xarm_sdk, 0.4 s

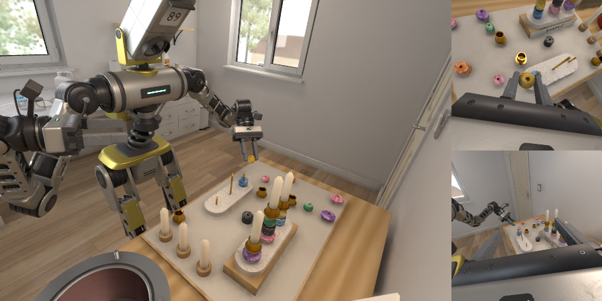R 327 -250 1161, 43 90 -7, 90 -42 13, 110. L 402 196 946, 56 -40 -73, -58 -81 0, 31. Base. Camera 782 -468 1372, -53 70 -47, 77 63 7
right.set_servo_cartesian([326.6, -250.0, 1161.5, 118.0, -81.4, 126.8])
right.set_gripper_position(850)
left.set_servo_cartesian([401.6, 196.3, 946.1, -179.8, -43.4, -35.6])
left.set_gripper_position(238)
base.move(0.0, 0.0, 0.0)

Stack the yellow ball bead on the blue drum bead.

right.set_servo_cartesian([326.7, -250.1, 1161.4, 118.0, -81.4, 126.8])
left.set_servo_cartesian([408.5, 157.7, 941.9, -179.8, -43.4, -35.6])
left.set_gripper_position(164)
